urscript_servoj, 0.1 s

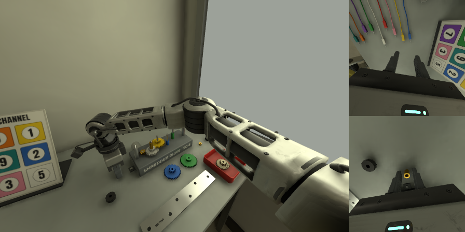R joints 91 5 -99 71 -86 82 -36, 482 26 16, 0 0 -100, 98 20 0, 28. L joints 141 71 -126 106 -72 98 110, 382 366 182, 0 1 -100, 98 -21 0, 40. Torso joints 311. Base. Camera 122 -40 413, 79 -39 -47, -44 -90 0
servoj([1.5826, 0.0796, -1.7297, 1.2379, -1.5061, 1.4267, -0.6222]) # right
rq_move(190) # right
servoj([2.4545, 1.2347, -2.1977, 1.8549, -1.2621, 1.7160, 1.9155]) # left
rq_move(161) # left
set_torso([0.311])
set_base([0.000, 0.000, 0.0000])

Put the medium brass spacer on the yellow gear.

rq_move(255) # right
